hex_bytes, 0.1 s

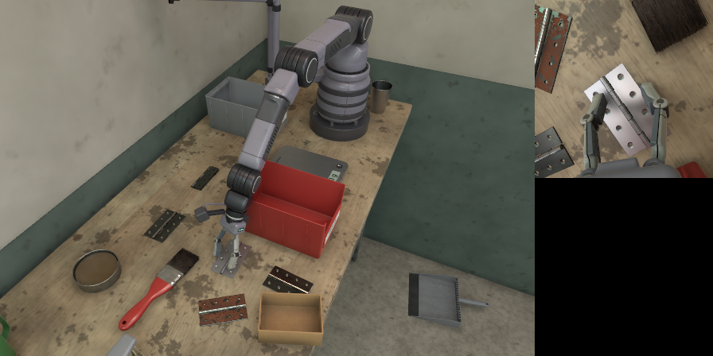R -102 744 563, -26 91 -33, -70 6 71, 43. Camera 763, 0 66 75, 100 0 0

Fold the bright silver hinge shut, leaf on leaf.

80E7FB7EA80080080089A
